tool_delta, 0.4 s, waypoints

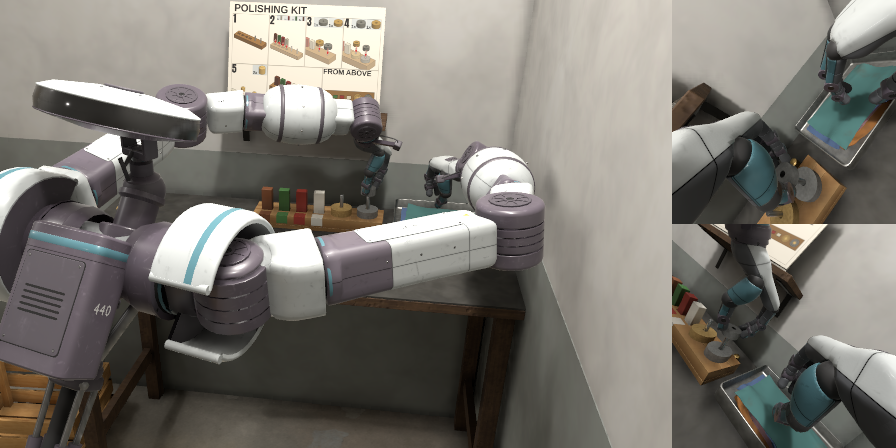R 291 659 1597, -7 92 37, -27 -38 88, 25, tips 21 35 153, 30 80 155, 5 81 154. L 114 651 1645, -16 98 7, -41 0 -91, 32, tips 21 -31 153, 30 -82 155, 5 -84 154. Base. Camera 1582, 1 43 91, 100 -3 0

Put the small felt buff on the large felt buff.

R500500500t500500500m501501500 L503502507500500500485t500493499i500505499m500502499 B500500500
